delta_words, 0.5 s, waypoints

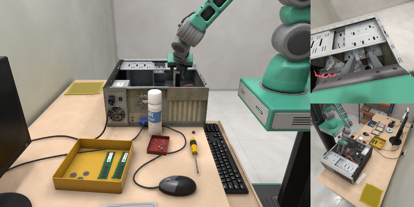R 110 348 1094, 1 70 71, 100 0 -1, 48. Camera 497, 0 43 90, 100 1 0

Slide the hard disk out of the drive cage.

R down 39 away 38 tipaway 0
